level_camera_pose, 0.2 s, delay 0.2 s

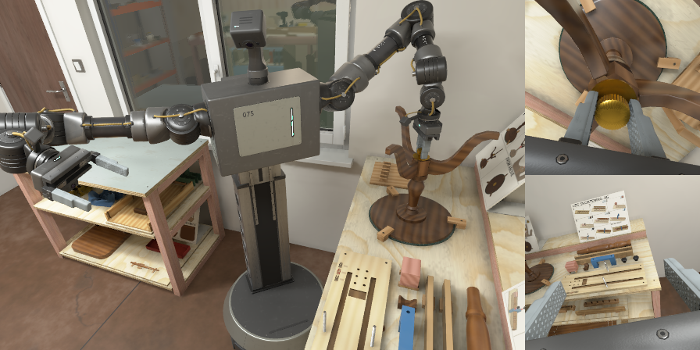R -354 357 578, 90 34 -26, -29 3 -96, 110. L 508 612 1059, 0 100 0, 1 0 100, 33. Base. Camera 907, -5 53 85, 100 9 0
R412589395590534474471503404110 L627653515500600500501500600033 B500500500

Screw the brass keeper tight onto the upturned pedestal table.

L627653515500600500502500600048
